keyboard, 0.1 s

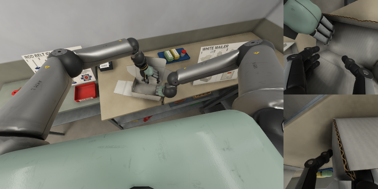R 164 663 381, 3 87 50, -99 -3 11, 8, tips 0 -2 144, 23 26 146, 0 25 146, -23 23 145. L 80 582 425, 44 90 -4, -90 44 1, 60, tips 0 39 145, 23 -38 146, 0 -38 147, -23 -38 147. Base. Head -11 62. Camera 696, 0 88 47, 100 0 0

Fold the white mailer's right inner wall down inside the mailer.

R> x8 index 0 -1 -1 middle 0 -1 -1 L> d9 f5 e1
